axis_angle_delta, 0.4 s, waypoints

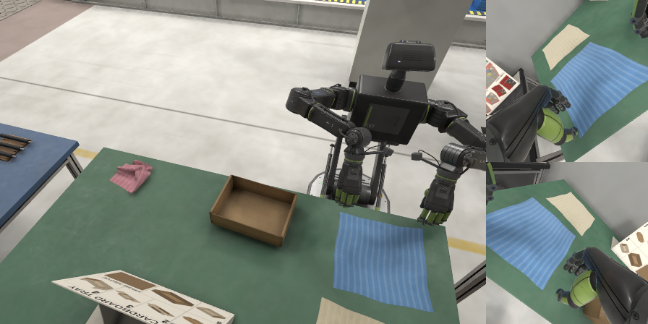R 567 -120 131, -10 -2 -99, 99 10 -10, 41, tips 15 19 124, 21 75 125, 4 75 125, -12 76 122, -27 78 109. L 561 125 127, -11 1 -99, -99 11 11, 42, tips 15 -18 125, 21 -75 126, 4 -76 126, -13 -76 122, -28 -77 109. Base. Camera 1291 -273 1014, -65 -21 -73, -29 96 -2

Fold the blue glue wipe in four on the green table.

right position: 0.0 0.0 0.0; rotation: 0.97 0.24 -0.09 0.1; thumb: 0.0 0.0 0.0; index: 0.0 0.0 0.0; middle: 0.0 0.0 0.0; ring: 0.0 0.0 0.0; little: 0.0 0.0 0.0
left position: 0.0 0.0 0.0; rotation: 0.97 0.24 -0.01 0.1; gripper: 4.2; thumb: 0.0 0.0 0.0; index: 0.0 0.0 0.0; middle: 0.0 0.0 0.0; ring: 0.0 0.0 0.0; little: 0.0 0.0 0.0
base: -0.5 2.9 0.1
